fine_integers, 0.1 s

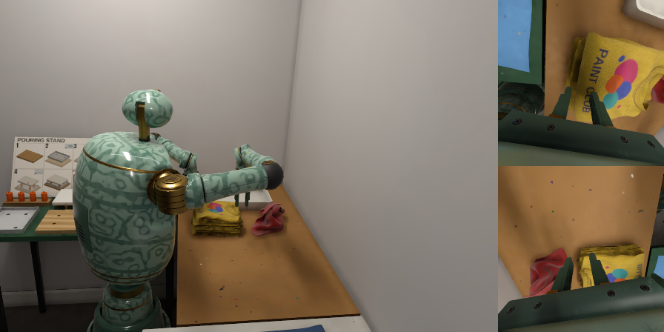R 471 -44 179, 1 0 -100, -94 35 -1, 30. L 363 144 113, 16 -10 -98, 86 -47 18, 34. Base. Camera -396 -1235 878, 56 75 -34, 81 -58 7
47105,-4378,17931,-17833,25806,-49,3047,36301,14361,11276,25586,15174,1262,3380,0,0,0

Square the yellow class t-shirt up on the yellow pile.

47119,-4394,17922,-17832,25807,-48,3047,36219,14371,10113,25548,15143,1316,3380,1,-4,-1
